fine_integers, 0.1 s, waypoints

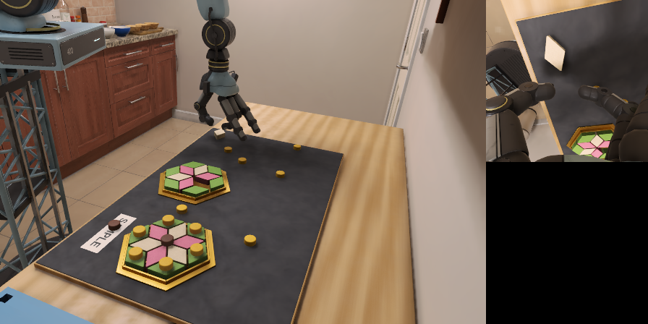R 572 0 67, 0 -1 -100, 82 -57 1, 34, tips 0 -30 158, 30 124 157, 0 27 160, -30 115 165. Camera 610 -1037 478, 4 89 -46, 100 -2 5
57175,11,6720,27732,14580,8,3390,0,-2982,15780,3034,12424,15715,0,2738,16038,-3034,11538,16486

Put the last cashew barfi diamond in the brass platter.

57571,2800,6329,28309,13434,20,3391,0,-2968,15785,3034,12456,15687,0,2707,16028,-3034,12157,15932
